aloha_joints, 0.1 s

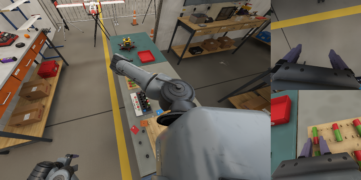R joints 82 39 137 48 15 58 127, 233 -809 28, -67 -25 -70, -34 94 0, 27. L joints 28 -8 -29 79 22 -108 8, 534 30 20, 0 0 -100, 0 100 0, 94. Torso joints 444. Base. Head -85 55. Camera 166 -72 717, 5 -57 -82, -100 -8 0
[0.481, -0.143, -0.504, 1.372, 0.379, -1.881, 0.148, 1.00, 1.437, 0.675, 2.395, 0.831, 0.258, 1.021, 2.223, 0.29, 0.444, 0.000, 0.000, 0.000, -1.490, 0.964]

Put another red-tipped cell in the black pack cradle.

[0.481, -0.143, -0.505, 1.372, 0.380, -1.881, 0.149, 1.00, 1.439, 0.675, 2.394, 0.833, 0.258, 1.018, 2.223, 0.00, 0.444, 0.000, 0.000, 0.000, -1.488, 0.964]
